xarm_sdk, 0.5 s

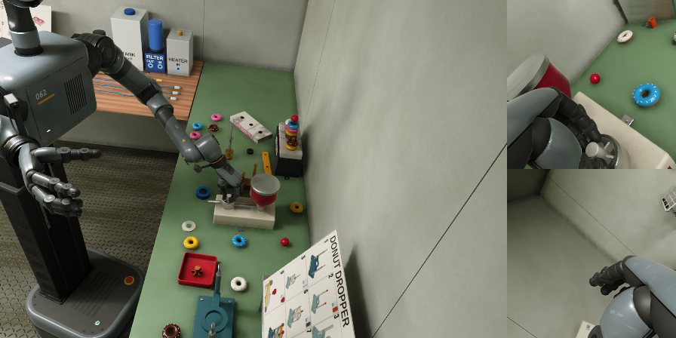R 489 -322 663, 93 37 -3, 37 -93 1, 96, tips 17 -13 122, 29 106 123, 6 107 125, -18 107 121. L 561 263 109, 1 0 -100, -100 -1 -1, 15, tips 17 -29 123, 25 -63 124, 6 -59 124, -14 -43 56. Base. Camera 912 -717 1171, -20 73 -66, 92 36 12
right.set_servo_cartesian([488.6, -322.3, 662.8, 167.9, -88.0, 33.7])
right.set_gripper_position(850)
right.move_thumb(16.8, -12.7, 121.9)
right.move_index(29.1, 106.0, 123.5)
right.move_middle(5.6, 107.0, 124.6)
right.move_ring(-18.0, 106.8, 121.1)
left.set_servo_cartesian([560.7, 263.4, 109.3, -179.4, -0.2, -89.1])
left.set_gripper_position(134)
left.move_thumb(16.8, -29.5, 122.9)
left.move_index(25.0, -63.1, 123.9)
left.move_middle(5.6, -59.1, 123.9)
left.move_ring(-13.6, -43.3, 56.1)
base.move(0.0, 0.0, 0.0)

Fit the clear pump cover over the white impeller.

right.set_servo_cartesian([488.5, -322.4, 662.8, 167.5, -88.0, 34.0])
left.set_servo_cartesian([554.9, 258.8, 140.2, -178.4, -0.3, -89.7])
left.set_gripper_position(413)
left.move_thumb(16.8, -15.1, 124.0)
left.move_index(26.1, -77.1, 124.9)
left.move_middle(5.6, -77.4, 124.9)
left.move_ring(-13.5, -41.4, 62.7)
base.move(-0.1, 0.0, 0.0)
